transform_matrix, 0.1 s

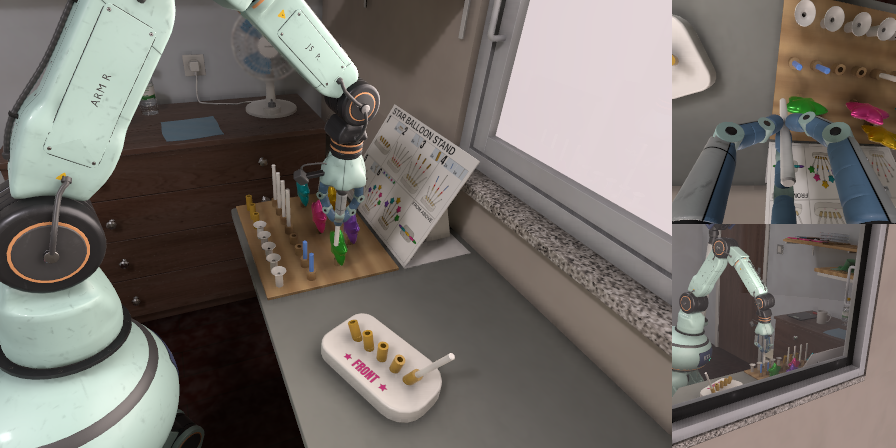R 433 -107 183, 2 9 -100, 80 60 7, 5, tips 0 -9 146, 9 5 146, -10 5 146. Base. Camera -148 -546 652, 66 51 -56, 62 -78 3
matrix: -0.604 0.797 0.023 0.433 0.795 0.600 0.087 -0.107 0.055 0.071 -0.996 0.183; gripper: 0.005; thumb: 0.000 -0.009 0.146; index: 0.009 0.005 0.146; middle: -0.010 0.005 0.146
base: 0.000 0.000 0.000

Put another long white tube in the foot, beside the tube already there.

matrix: -0.645 0.763 0.029 0.414 0.761 0.639 0.113 -0.157 0.068 0.096 -0.993 0.187; gripper: 0.000; thumb: 0.000 -0.001 0.142; index: -0.001 -0.001 0.140; middle: 0.001 0.000 0.140
